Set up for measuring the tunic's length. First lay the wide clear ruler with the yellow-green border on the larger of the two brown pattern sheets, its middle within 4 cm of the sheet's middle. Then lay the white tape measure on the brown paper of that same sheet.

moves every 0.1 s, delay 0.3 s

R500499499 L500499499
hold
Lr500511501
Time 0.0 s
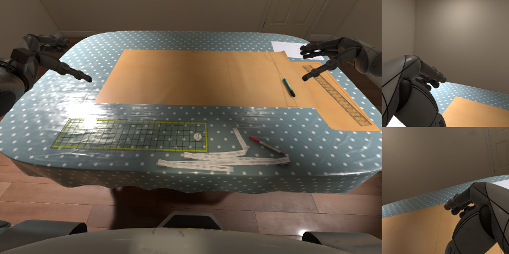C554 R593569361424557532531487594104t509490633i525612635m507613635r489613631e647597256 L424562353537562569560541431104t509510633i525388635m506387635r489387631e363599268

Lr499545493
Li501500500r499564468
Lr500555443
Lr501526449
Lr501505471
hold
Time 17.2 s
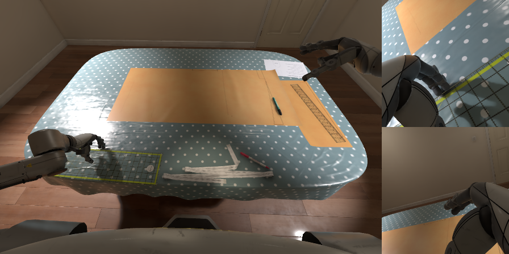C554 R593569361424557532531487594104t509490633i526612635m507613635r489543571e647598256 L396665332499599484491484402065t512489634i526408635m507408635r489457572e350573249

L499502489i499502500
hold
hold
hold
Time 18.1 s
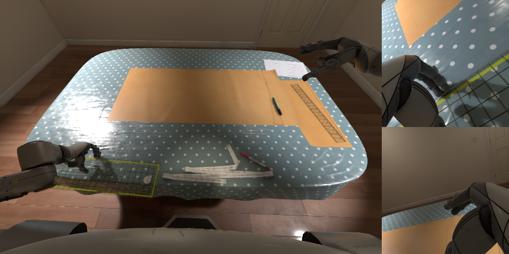C554 R593569361424557532531487594104t509490633i526612635m507613635r489543571e647598256 L395664322499599484491483402063t512489634i525410635m507410636r489457572e348567241

L499493481517500498500t502490500i500505500m500505500
L499496478519500498500t501497500i500505500m500505500
L498497477520500498500t500497500i500503500
L497497478520500498500t500498500i500502500r500500499
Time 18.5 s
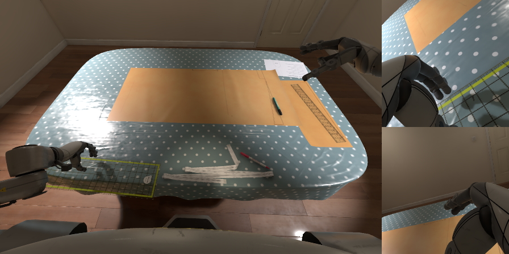C554 R593569361424557532531487594104t509490633i526612635m507613635r489543571e647597256 L394659320500600494490494401047t513482634i525418635m507419635r489457572e348564234

L497497478519500499500t501487498i500506499m500507498r500499497
L498498478519499499500t500498500i500501500m500501500r501500500
L498499478520499498500t500501500m500499500
L498499478520500498500
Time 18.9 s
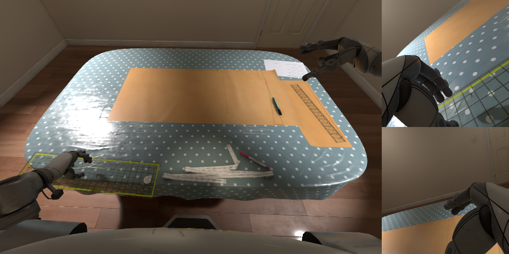C554 R593569361424557532531487594104t509490633i526612635m507613635r489543571e647598257 L394656312503597526490526404036t514476634i525423635m507423635r489457571e362584196

L498499479520500498500
L498499479520500498500i500499500
L498499479520500498500
L498499479520500498500
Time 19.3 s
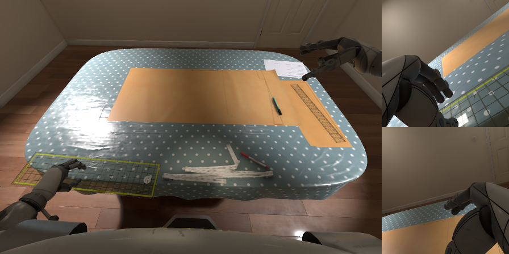C554 R593569361424557532531487594104t509490633i526612635m507613635r489543571e647598257 L393655304505586552492552415034t514474634i525424635m507424635r490457572e392604173

L498500480520500498500
L497502480518500498500
L497506480516500498500
L498515480511500499500
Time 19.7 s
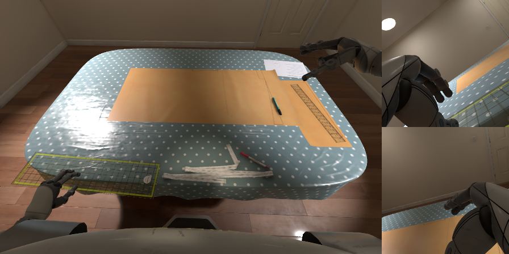C554 R593569362424557532531487594104t509490633i526612635m507613635r489543571e646598257 L392653296508567574493574433035t514475634i525423635m507423635r490457572e419616168

L498524483506500499500
L498529490503500499500
L499530499e505514514
L500523509
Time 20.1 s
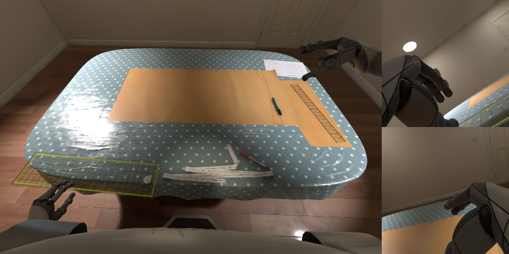C554 R593569361424557532531487594104t509490633i526612635m507613635r489543571e646598257 L391657288508551585494586449035t514475634i525423635m507423635r490457572e428621170

L501514516
L501507521
L501503522
L501500518
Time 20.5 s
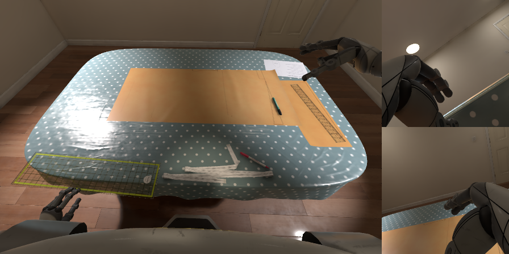C554 R593569361424557532531487594104t509490633i526612635m507613635r489543571e646598257 L391667289509549587495587451035t514475634i525423635m507424635r490457572e430626175

L501500512
L500500505
hold
hold
